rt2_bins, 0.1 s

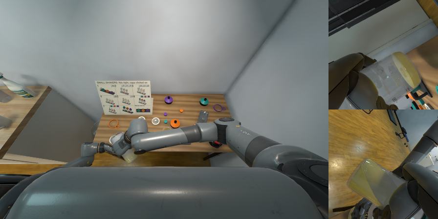R 255 210 1038, 22 18 -96, -64 77 -1, 24, tips 17 22 121, 25 67 123, 6 58 121, -15 68 119. L 323 250 906, 69 -69 -24, 72 69 7, 51, tips 20 -9 122, 27 -81 124, 6 -72 127, -15 -77 120. Base. Head 0 58. Camera 119 0 1655, 53 0 -85, 0 -100 0

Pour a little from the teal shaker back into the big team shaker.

0 127 127 128 127 130 128 231 128 128 128 128 128 128 128 128 128 128 128 128 128 128 128 128 128 128 159 128 128 128 128 128 128 128 128 128 128 128 128 128 128 128 128 128
